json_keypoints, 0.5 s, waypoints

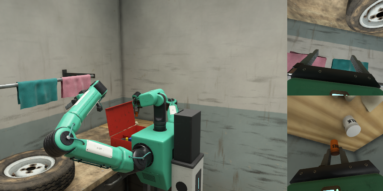R 695 -691 100, 32 -39 -87, 77 64 0, 27. L 456 260 384, 87 0 -50, -1 100 0, 110. Base. Camera -547 1106 656, 53 -83 -17, -84 -54 -2
{"right": {"points": [656.7, -644.8, 203.8, 676.7, -706.3, 100.0, 712.8, -676.3, 99.8]}, "left": {"points": [351.8, 259.7, 444.1, 455.4, 325.2, 384.1, 456.4, 195.2, 384.7]}, "base": [0.0, 0.0, 0.000]}

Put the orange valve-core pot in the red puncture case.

{"right": {"points": [498.6, -570.9, 251.2, 500.0, -635.4, 147.6, 541.3, -619.2, 147.5]}, "left": {"points": [351.4, 259.8, 444.1, 455.1, 325.2, 384.0, 456.0, 195.2, 384.9]}}
